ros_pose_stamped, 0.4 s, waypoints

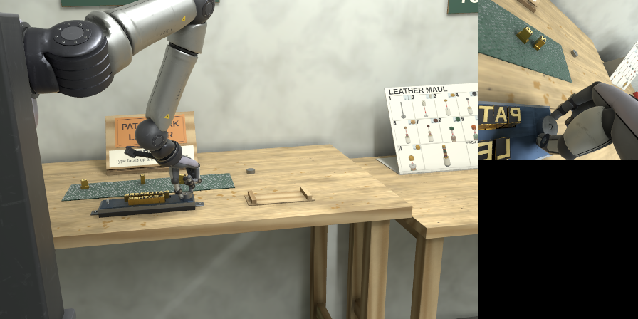R 367 -322 35, 5 -5 -100, 71 -70 7, 13, tips 12 21 105, 13 56 105, 6 36 62, -9 34 55. Base. Camera -750 -312 435, 95 -12 -28, -14 -99 -3
pose: {position: {x: 0.3675, y: -0.3221, z: 0.0347}, orientation: {x: 0.923, y: 0.384, z: 0.013, w: 0.031}}
gripper: {position: 0.0125}
thumb: {thumb_x: 0.0120, thumb_y: 0.0209, thumb_z: 0.1047}
index: {index_x: 0.0127, index_y: 0.0559, index_z: 0.1049}
middle: {middle_x: 0.0057, middle_y: 0.0362, middle_z: 0.0621}
ring: {ring_x: -0.0087, ring_y: 0.0342, ring_z: 0.0551}
base: {forward: 0.0000, left: 0.0000, turn_left: 0.000}

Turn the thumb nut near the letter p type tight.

pose: {position: {x: 0.3678, y: -0.3223, z: 0.0350}, orientation: {x: 0.999, y: 0.020, z: -0.003, w: 0.034}}
gripper: {position: 0.0000}
thumb: {thumb_x: 0.0146, thumb_y: 0.0394, thumb_z: 0.0995}
index: {index_x: 0.0147, index_y: 0.0434, index_z: 0.1010}
middle: {middle_x: 0.0057, middle_y: 0.0363, middle_z: 0.0573}
ring: {ring_x: -0.0087, ring_y: 0.0342, ring_z: 0.0526}
